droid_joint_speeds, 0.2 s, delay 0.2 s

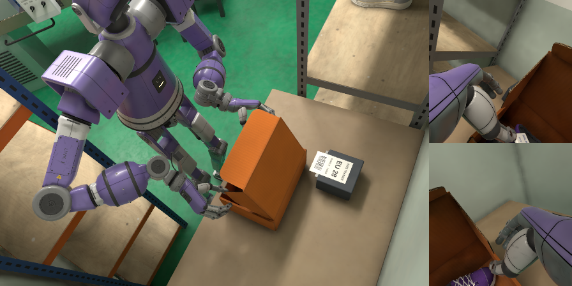R joints 15 73 -46 134 -15 -58 156, 405 -246 162, 63 51 -59, 63 -78 0, 30, tips 15 24 124, 21 70 125, 4 69 125, -13 70 122. L joints 16 19 -55 125 -41 -80 131, 405 12 161, 70 -50 -50, -59 -81 -1, 66, tips 15 -6 125, 21 -87 125, 4 -88 125, -13 -88 121. Torso joints 536. Base. Camera 710 -433 1063, -41 32 -85, 85 47 -23

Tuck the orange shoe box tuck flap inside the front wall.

[0.77, 0.07, 0.09, -0.34, 1.94, 0.08, -2.30, 0.69, 0.000, 0.000, 0.000, 0.000, 0.000, 0.000, 0.000, 0.000, 0.000, 0.000, 0.000, 0.000, 0.22, 0.24, -0.23, 0.22, -0.34, -0.21, -0.75, 0.31, 0.000, 0.000, 0.000, 0.000, 0.000, 0.000, 0.000, 0.000, 0.000, 0.000, 0.000, 0.000, 0.004, 0.000, 0.000, 0.00]
